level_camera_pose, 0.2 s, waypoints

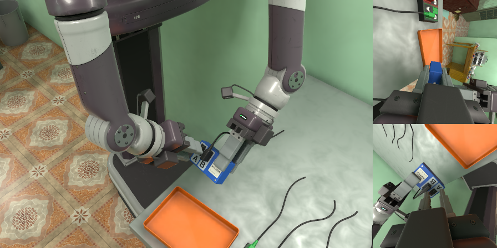R 9 571 410, 58 74 34, -77 63 -6, 25. L 86 590 388, -52 66 -54, -58 -74 -34, 29. Camera 1519, 0 76 65, 100 0 0
R502643352558574534423563494025 L521648347448566446442426466029

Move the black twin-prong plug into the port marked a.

R502643352557574535419544540025 L521647347448566446443426466019
